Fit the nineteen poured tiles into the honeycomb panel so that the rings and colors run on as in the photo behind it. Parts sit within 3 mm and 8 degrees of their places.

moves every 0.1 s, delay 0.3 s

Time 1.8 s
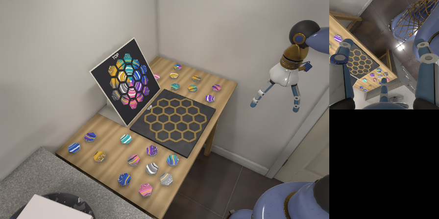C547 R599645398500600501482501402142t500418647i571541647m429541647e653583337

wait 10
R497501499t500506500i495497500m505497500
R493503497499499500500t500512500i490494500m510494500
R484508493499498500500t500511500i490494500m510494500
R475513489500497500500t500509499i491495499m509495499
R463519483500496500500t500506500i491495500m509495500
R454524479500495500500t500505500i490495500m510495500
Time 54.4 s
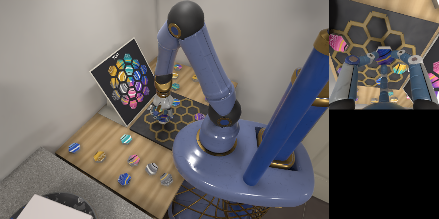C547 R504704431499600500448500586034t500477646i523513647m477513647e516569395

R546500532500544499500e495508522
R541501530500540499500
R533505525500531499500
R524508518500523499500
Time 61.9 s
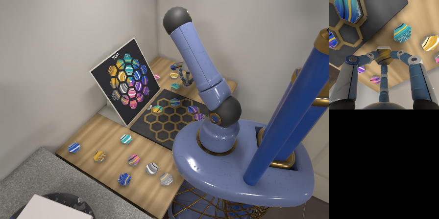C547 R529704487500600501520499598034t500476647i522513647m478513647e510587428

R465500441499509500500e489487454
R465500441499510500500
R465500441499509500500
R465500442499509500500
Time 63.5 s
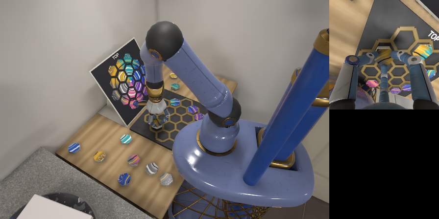C547 R491709425500600500551500586034t500476647i522513647m478513648e501578382

hold
R499505501
R498510503501501500500
R499511502
R500508501500500500500
R500506500
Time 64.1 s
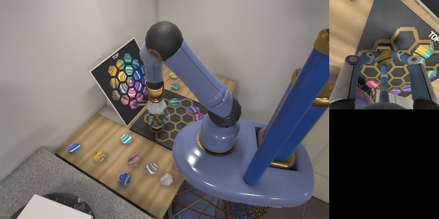C547 R490710426500600500551500586034t500476647i522513647m478513648e499579383

R500506500m512493494
R500504500t500506498i492495497m508495496
R500502500t500499499i499499498m501499498
R500501500t500495499i503502499m497502499
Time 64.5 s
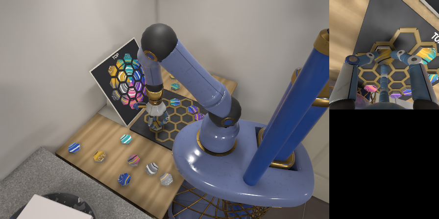C547 R490714426500600500551500586034t500476647i522513647m478513648e497581385

R500499500t500494500i504503500m496503500
R500495500t500494500i505503500m495503500
R499492499i503501500m497502500
R497488498500499500500t500499500i501500500
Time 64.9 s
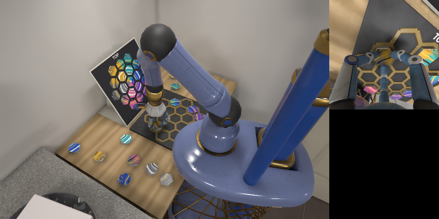C547 R490714426500600500551500586037t500473646i523513646m477513646e497581386

R493486496500497500500t500501500e506495486
R484486492500494500500e504497482
R473489487500490500500t500498500i502501500m498501500e501500479
R460494481500486500500
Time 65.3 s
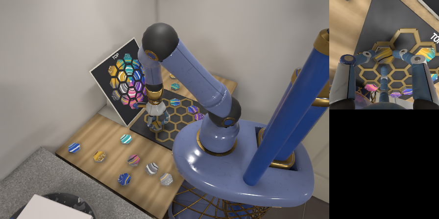C547 R489711426500600500550500586045t500469646i526515646m473515646e499579382

R451498476500482500500
R449500474500481500500
R452501475500482500500
R461508480499486501500
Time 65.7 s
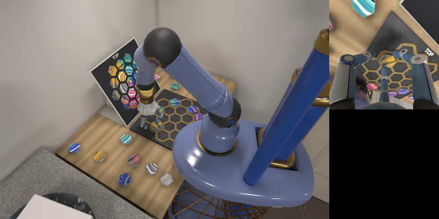C547 R473707418500600500532500595049t500468646i528516646m472516647e498580373

R471515486499490501500
R482514492500494501500
R490508495500496501500
R496503498
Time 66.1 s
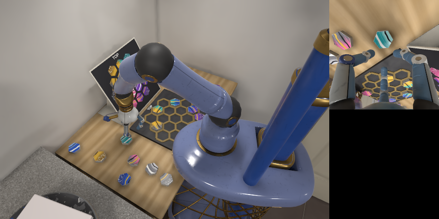C547 R458709410501600500513500599049t500467646i528516646m472516647e492587368

R499502500
R500501500
hold
hold
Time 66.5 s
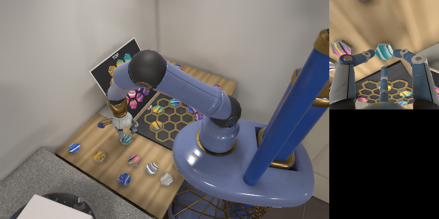C547 R454712409500600500508500600049t500467646i528516646m472516647e490589368

R499505501
R499511501500501500500
R499513501
R500510501
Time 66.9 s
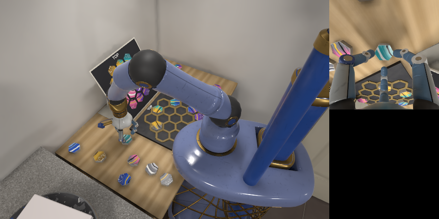C547 R454713408500600500508500600049t500467646i528516646m472516647e490589368

R500507500
R500505500t500502500i498499500m502499500
Rt500508500i493496500m507496500
Rt500512500i490495500m510494500
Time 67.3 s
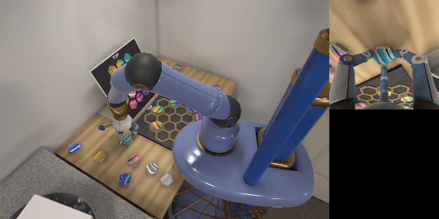C547 R453718409500600500509500600049t500467646i528516646m472516647e487592369

Rt500512500i490494500m510494500
Rt500501499i497499498m503498498
Rt500506497i490495496m510494496
Rt500507496i490494495m511494495
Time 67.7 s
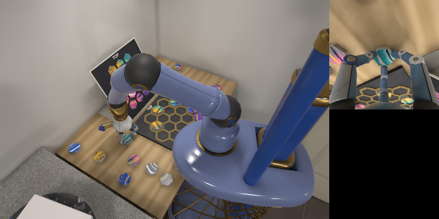C547 R453718409500600500509500600035t500476647i523513647m477513647e487592369

R500500500i488494496m512494496
R500498500t500509497i487493495m513493495
R500494500t500510496i486493494m514492494
R500489500t500511496i485492493m515492493
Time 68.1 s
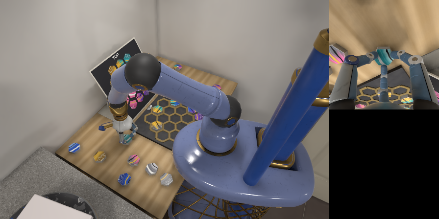C547 R453718409500600500509500600034t500476646i522512646m477513647e487592369

R502484501500498500500
R504480503500494500500
R509479507500487500500e513485503
R514480512500479500500e515483509
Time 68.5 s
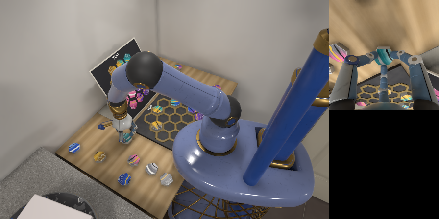C547 R454714409500600500508500600034t500476646i522512647m477512647e489589369

R521484518500470500500e516482519
R526488522500462500500e517482526
R529493525500456500500e516484530
R531498526500454500500
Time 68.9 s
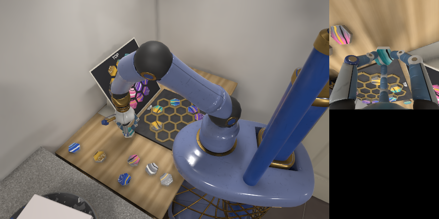C547 R459706414499600500479500598034t500476646i522512647m477512647e496582373

R532500527500453500500
R532499528500452500500
R532499528500452500500
R532500527500452500500
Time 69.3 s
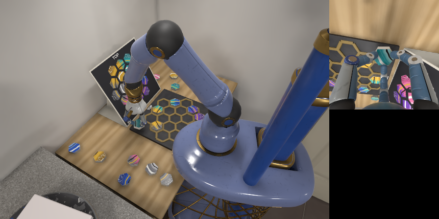C547 R472704424499600500424499565034t500476646i522512647m477512647e503576386

R532500527500452500500
R532499527501453500500
R532500527501453500500
R531500527501453500500
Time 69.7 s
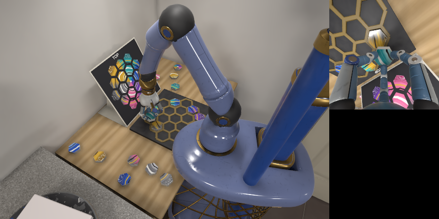C547 R486704436499600500400499501034t500476646i522512647m477512647e511573400

R529500525500456500500
R527500522500461500500
R521503517500469500500
R515507513501477500500
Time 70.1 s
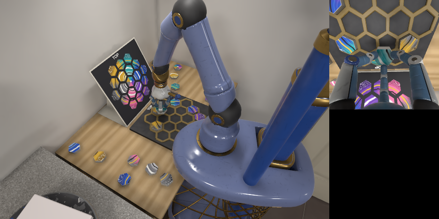C547 R500704447499600500425499434034t500476646i522512647m477512647e521571411

R508509508501486500500
R505508504500493499500
R502506502500497499500
R501504500
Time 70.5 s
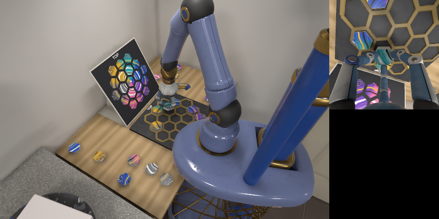C547 R506707452499600500447499415034t500476646i522512647m477512647e525573417

R500503500
hold
hold
hold
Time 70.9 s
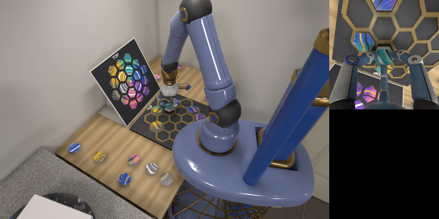C547 R507709452500600500449500414034t500476646i522512647m477512647e524574419

R500506499500499501500
R500512499
R500512499
R500509500501500501500
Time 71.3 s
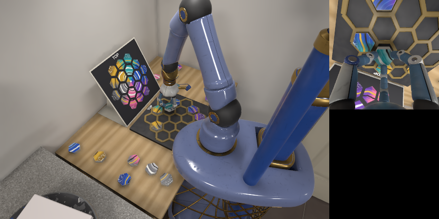C547 R506711452499600500450500414034t500476646i522512647m477512647e524574420

R500507500
R500506500m516492493
R499504500t500507497i489494495m511494495
Rt500500499i498499498m503499498
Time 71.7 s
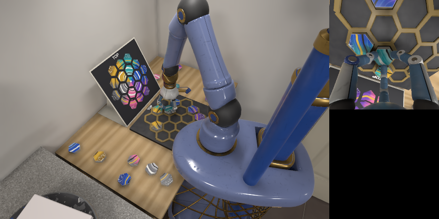C547 R506714452499600501450500414034t500476646i522512647m477513647e522577423

R500502500t500495500i503502500m498502500
R500501500t500494501i504503501m497503500
R500497500t500493501i505503501m496503500
R500493499t500493501i504503501m496503500
R498488497t500497500i501501500m499501500e500493487
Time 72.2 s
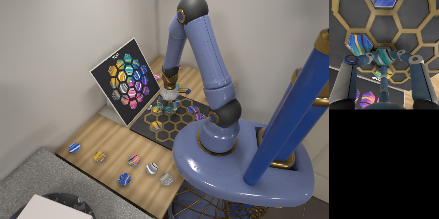C547 R506715452499600501450500414036t500475645i523513646m477513646e522577423

R495486494500500499500t500501500e498492483
R488486486499501499500e496492480
R482489477499502499500t500499500i502501500m498501500e494492478
R474493466500502500500e489494475
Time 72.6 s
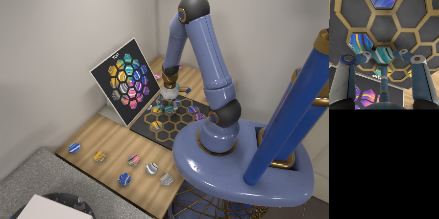C547 R506711451499600501450500414046t500468646i527516647m473516646e523574419

R469497457500503500500
R466499450500503500500
R465499447500504500500
R466499445499504500500
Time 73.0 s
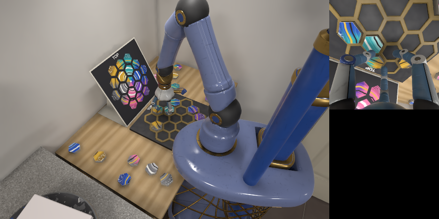C547 R497707440499600501447500415048t500468647i528516647m472516646e518572408

R468500444499504500500
R470500443499503500500
R471500442500503500500
R473500441500504500500
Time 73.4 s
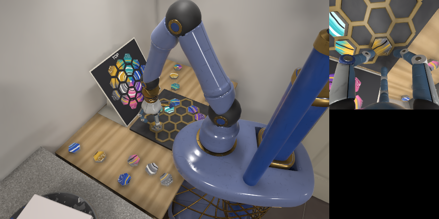C547 R481707415500600501442500419050t500467647i528517647m472517646e512572395

R475500440499504500500
R476500439499503501500e493506464
R478500440499503501500
R481500442499503500500
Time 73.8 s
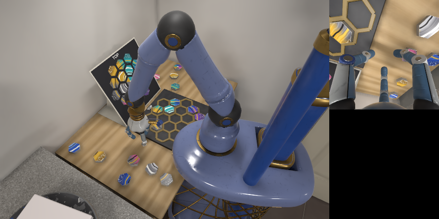C547 R470707394500600501438501421050t500467647i528517647m472517646e507573380

R484501449499503500500
R488507460499503501500
R492513470
R495513482
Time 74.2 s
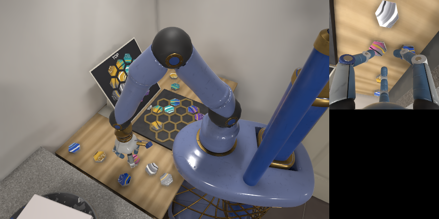C547 R461707369500600501435501424050t500467647i528517647m472517646e505576366

R498508490500500500500
R499504496
hold
hold
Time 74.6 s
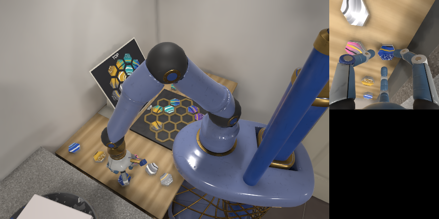C547 R458712358500600500433500426050t500467647i528517647m472517646e502581360

hold
hold
R498505499499501500500
R497511498
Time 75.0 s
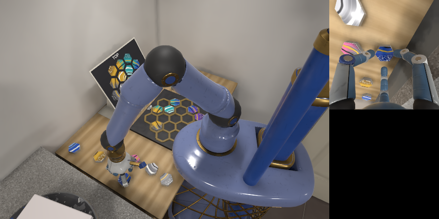C547 R457713358500600501433500426050t500467647i528517647m472517646e501581360

R497513499
R498510499
R500507500
R500505500t500503500i497498500m502499500
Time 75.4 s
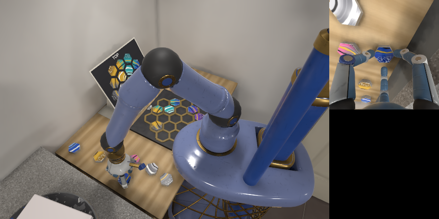C547 R457716357500600500432500426050t500467647i528517647m472517646e498583360

Rt500508500i492495500m507496500
Rt500512500i489494500m510494500
Rt500503500i495497500m510494500
Rt500502499i496498498m502499499
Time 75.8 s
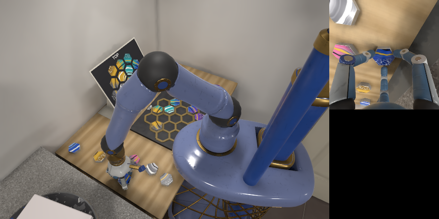C547 R456719357500600500432499426045t500470647i526515647m473516646e497585360

Rt500507497i489494495m509495496
Rt500509497i488493495m510494495
R501500500t500509497i487493495m511494495
R501498500t500510497i486492494m513493495
R500494500t500511496i485491493m514492494
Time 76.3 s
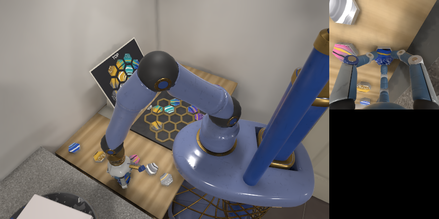C547 R456718357499600500432499426034t500476646i523513647m478513647e497584360

R500489501i484491493m515492494
R501484504500502500500
R504480508500504499500
R508479518500508499500
R513480529500513500500
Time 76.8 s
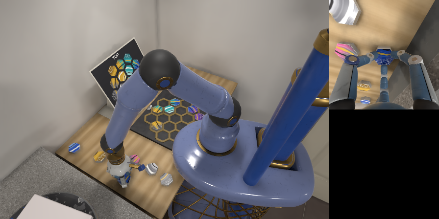C547 R456715357499600500432499426034t500476646i522513647m478513647e500582360

R519484542500519500500e518484516
R525488552500524500500
R529494559500527499500
R532498562501529499500
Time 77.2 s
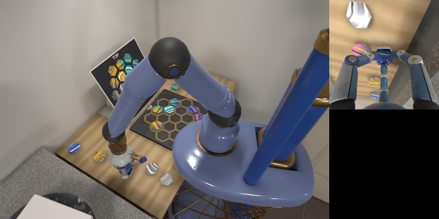C547 R461707366499600499422499437034t500476646i522513647m478512647e507575366

R534500563501529499500
R535500562501530499500
R537501561500530499500
R538501561501530499500
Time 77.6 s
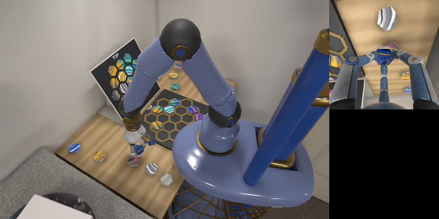C547 R473704391499600499404499472034t500476646i522513647m478512647e512570378

R539500560501530499500
R540500559501530499500
R542501558501530499500e501503529
R543501558501529499500e500506529
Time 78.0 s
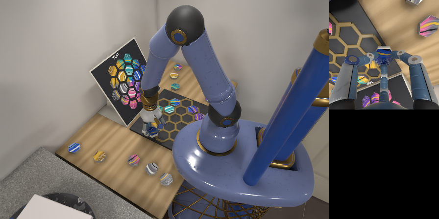C547 R489704416499600499401500514034t500476646i522513647m478512647e515569390

R544501557501529499500e500507531
R545501556501529499500e501510532
R543500551501528499500e501510531
R539501545501525499500e501511529
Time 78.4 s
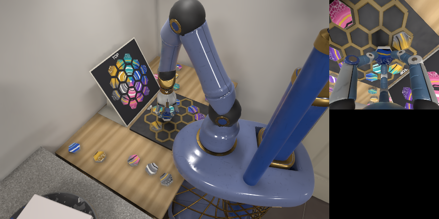C547 R507705439499600499416500554034t500476646i522513647m478512647e516571403

R531504535501519500500e499512527
R523508525500513500500e499512523
R514509515500508499500
R508508508501505499500
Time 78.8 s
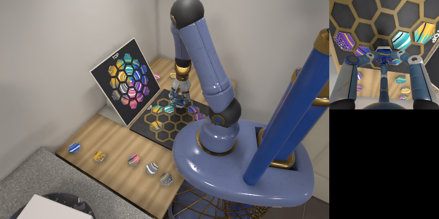C547 R525705459500600499442500582034t500476646i522513647m478512647e517575416

R503506504
R501504501
R501502501
R500501500
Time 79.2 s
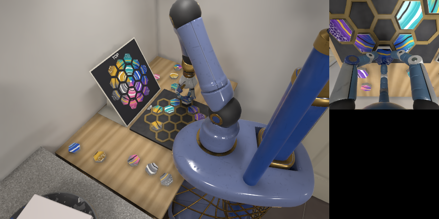C547 R530708465500600499451501587034t500476646i522513647m478513647e517579421

R500501500
hold
hold
hold
